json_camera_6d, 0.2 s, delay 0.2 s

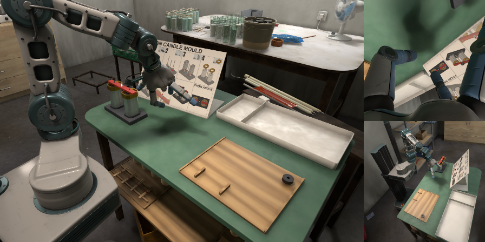R -60 -90 929, 22 56 80, 46 -78 42, 46, tips 0 -33 158, 124 0 138, 0 32 157, -124 0 138. Base. Camera 602, 0 -83 -55
{"arm": {"position": [-0.060, -0.090, 0.929], "rotation": [-0.862, -0.271, 0.428, 0.456, -0.784, 0.422], "gripper": 0.046, "thumb": [0.000, -0.033, 0.158], "index": [0.124, 0.000, 0.138], "middle": [0.000, 0.032, 0.157], "ring": [-0.124, 0.000, 0.138]}, "base": [0.000, 0.000, 0.000]}

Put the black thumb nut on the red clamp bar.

{"arm": {"position": [0.032, -0.037, 0.885], "rotation": [-0.889, -0.088, 0.450, 0.324, -0.815, 0.481], "gripper": 0.046, "thumb": [0.000, -0.033, 0.158], "index": [0.124, 0.000, 0.139], "middle": [0.000, 0.032, 0.157], "ring": [-0.123, 0.000, 0.138]}, "base": [0.000, 0.000, 0.000]}
